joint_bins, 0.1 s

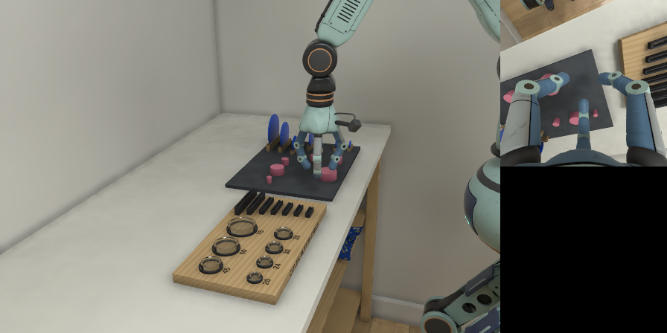R joints -10 21 121 -3 29 -28, 383 75 72, 0 0 -100, 76 65 0, 50, tips 0 -34 147, 29 16 146, -28 16 147. Torso joints 256. Base. Camera 122 1093 504, 36 -85 -38, -93 -38 -4

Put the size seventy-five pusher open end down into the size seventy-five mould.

137 128 129 131 127 117 90 128 128 128 128 128 128 128 128 128 128 128 128 128
